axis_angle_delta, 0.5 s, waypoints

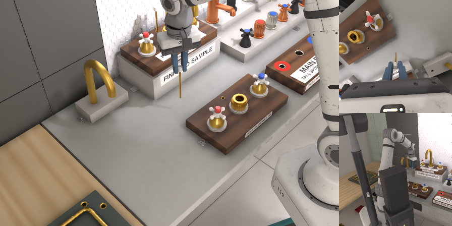R 307 -426 166, -1 0 -100, 100 -2 -1, 15. Base. Camera 620 414 894, -22 -67 -71, -94 34 -3

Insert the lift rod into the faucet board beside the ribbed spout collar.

position: -11.4 2.8 -0.3; rotation: 0.42 -0.90 0.12 0.6; gripper: 0.0
base: 0.0 0.0 0.0
